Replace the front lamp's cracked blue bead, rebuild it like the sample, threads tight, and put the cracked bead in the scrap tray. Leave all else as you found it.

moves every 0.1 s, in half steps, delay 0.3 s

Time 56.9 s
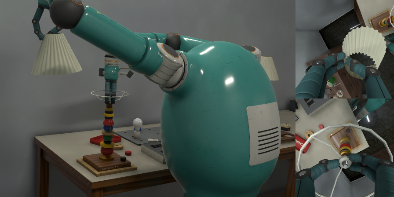C511 R470587655500600500510500401018t500481629i512516631m488516631e528530702 L417523610479598498597521509000t500508645i512494646m488494647e446502549

R502452504
R506440509
R516452532500496500500e521470523
R528474556500494500500e535482546
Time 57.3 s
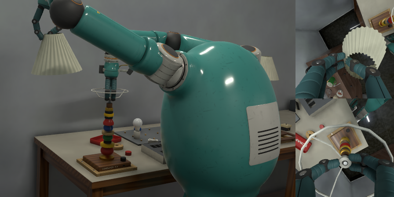C511 R470583655500600500510500401017t500481630i512515631m488516631e528528702 L416523610479598498597521509000t500508645i512494646m488494647e446502549

R541494583500492500500e552500568
R549506599500490500500e563510576
R551520605500488500500e570518577
R551534605500486500500e573526569
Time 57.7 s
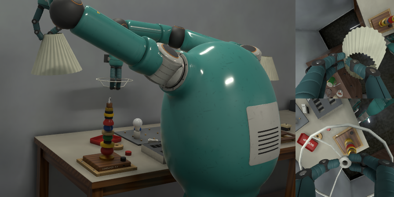C511 R474574664500600500513500401017t500481630i512515631m488516631e532523707 L416523610479598498597521509000t500508645i512494646m488494647e446502549

R551550600501486498500e574532562
R547556597501486498500
R547562597501486498500
R547558597500486500500
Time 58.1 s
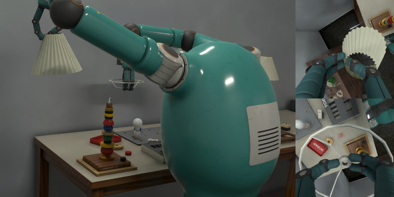C511 R486580687499600500522500403017t500481630i512515631m488516631e547527724 L417523610479598498597521509000t500508645i512494646m488494647e446502549

R549560596500486500500
R549562596501486498500
R546560596500488500500e568522523
R546560596500488500500e564520518
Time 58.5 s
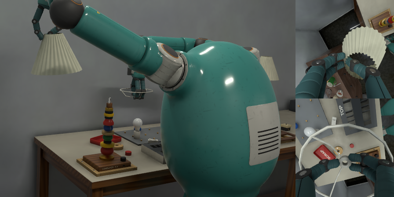C511 R495592705500600500531500405017t500481630i512515631m488516631e563535734 L416523610479598498597521509000t500508645i512494646m488494647e446502549

R546560596502486501500e559522514 Li500505498m500506497
R549560596502486501500e554522511
R547560597502488501500
R544558595502488501500
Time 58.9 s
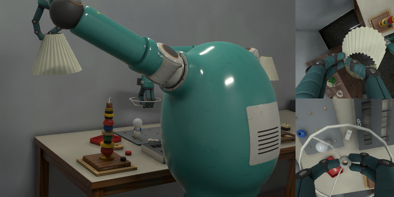C511 R505605726500600499541499409017t500481630i512515631m488516631e578541739 L416523610479598498597521509000t500508645i512494646m488494647e446503549

R543562589501486498500
R540562580501486498500
R530568560
R519572539502496501500
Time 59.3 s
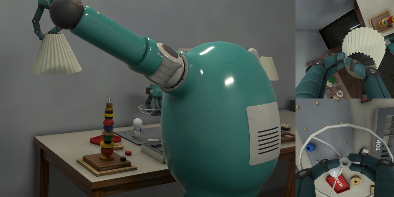C511 R517620749500600500551500414017t500481630i512515631m488516631e589546741 L417523610479598498597521509000t500508645i512494646m488494646e446503549

R507570518
R501564506
R500554500e488524493
R498544499e489516494
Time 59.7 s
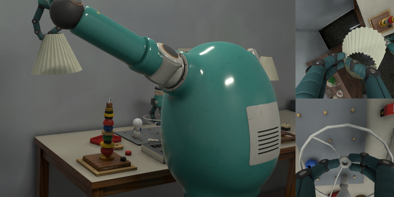C511 R523635761500600500555500417017t500481630i512515631m488516631e591553741 L417523610479598498597521509000t500508645i512494646m488494646e446503549

R498532499
R500526497
R499510502
hold
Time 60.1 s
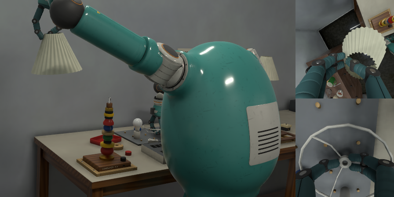C511 R523646761500600500556500417017t500481630i512515631m488516631e589559739 L417523610479598498597521509000t500508645i512494646m488494646e446502549

hold
Rm500494497
hold
R500502500
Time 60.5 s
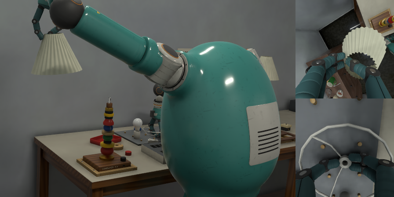C511 R523648761500600500556500417017t500481630i512515631m488516631e588561739 L417523610479598498597521509000t500508645i512494646m488494646e446502549

R500504500
hold
R500498500
hold
R500500500
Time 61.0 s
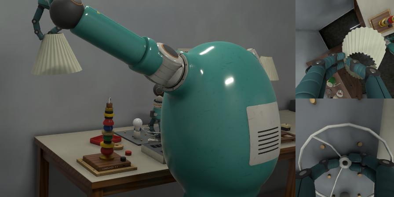C511 R523648761500600500555500417017t500481630i512515630m488516630e588561739 L417523610479598498597521509000t500508645i512494646m488494646e446502549

hold
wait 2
Rt500502499i500498500m500497499
Rt500499500i500499500m500499500
Rt500498500i500502500m500502500
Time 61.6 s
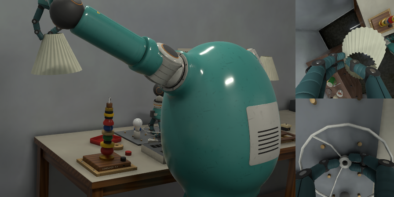C511 R523648761500600500556500417017t500481630i512515631m488516630e588561739 L417523610479598498597521509000t500508645i512494646m488494646e446502549

Rt500497500i500503500m500503500
Rt500497500i500504500m500504500
Rt500496500i500506500m500505500
Rt500498500
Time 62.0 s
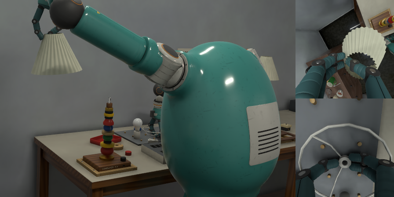C511 R523648761500600500556500417020t500479630i512516631m488517631e588561739 L417523610479598498597521509000t500508645i512494646m488494646e446502549

Ri500503500
hold
hold
R500502500
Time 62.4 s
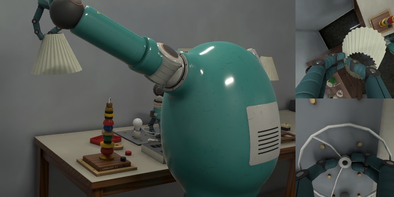C511 R523648761500600500556500417029t500476630i512522631m488522631e588561739 L417523610479598498597521509000t500508645i512494646m488494646e446502549

R500506500
R500508500
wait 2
R500488500t500501500
R501464498
R498436499
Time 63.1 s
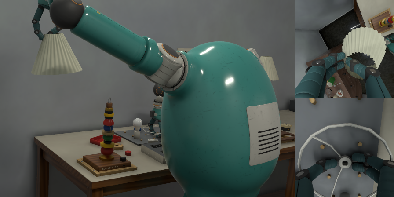C511 R523649761500600500555500417029t500476630i512522630m488522630e588561739 L417523610479598498597521509000t500508645i512494646m488494646e446502549

R498420493
R489418472
R479426447498498499500
R467436423498496499500t500502499i500498499m500498499
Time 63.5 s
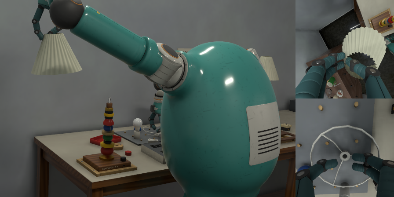C511 R523639761500600501556500417028t500477630i512523631m488522631e590557740 L417523610479598498597521509000t500508645i512494646m488494646e446503549

R459444407500494500500t500500499i500499500m500499500e474472501
R455448399500494500500t500502499i500498499m500498499e464474498
R455450399498494499500t500500501i500499500m500499500e456478495
R457450401498494499500t500500501
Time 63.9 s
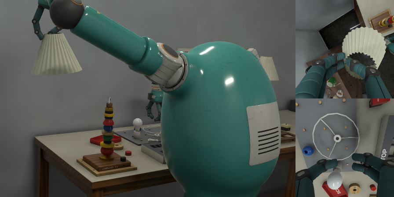C511 R517624748500600500557500418027t500478629i512522631m488522630e590550741 L417523610479598498597521509000t500508645i512494646m488494646e446502549

R458448399498494499500
R456448398
R455448399500496500500
R455448399500494500500
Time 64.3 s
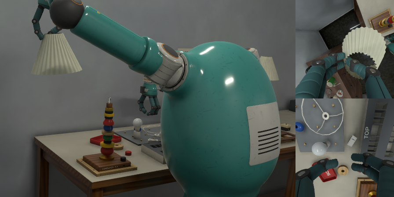C511 R507612726500600500561500421026t500478630i512521630m488521630e581544740 L417523610479598498597521509000t500508645i512494646m488494646e446502549

R455448399499494502500
R455448399497494500500e426470465
R455448399498494499500
R457448401500494500500
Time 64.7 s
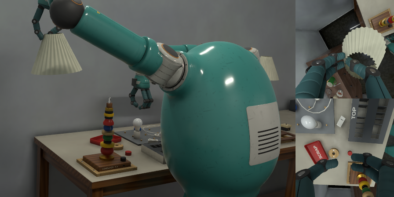C511 R498601704500600501564500423026t500478630i512521630m488521630e567541736 L416523610479598498597521509000t500508645i512494646m488494646e446502549

R457450401500494500500
R455452402500494500500
R453458405
R450476416500498500500
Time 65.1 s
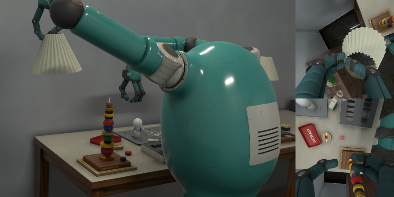C511 R489591685500600500566500425026t500478630i512521630m488521630e550534727 L416523610479598498597521509000t500508645i512494646m488494646e446502549

R448494432
R451508449e458498446
R458516459499500502500e469502455
R473526475e482512474
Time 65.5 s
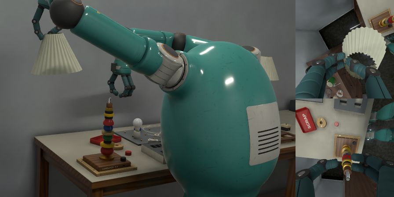C511 R477582663501600501569500427026t500478630i512521630m488521630e535530712 L417523610479598498597521509000t500508645i512494646m488494646e446502549

R488532489e493516490
R498534499
R500522500t500504500i500496500m500496500
R500512500t500505500i500495500
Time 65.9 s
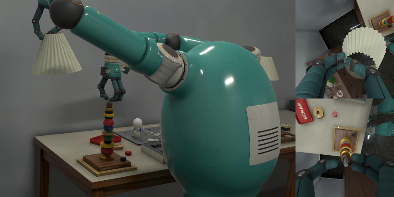C511 R470586655500600500569500427026t500478630i512521630m488521630e528530702 L416523610479598498597521509000t500508645i512494646m488494646e446502549

R500504500m500495500
Rt500504500i500495500m500495500
Ri500495500m500495500
Rt500498499i500500501m500500501
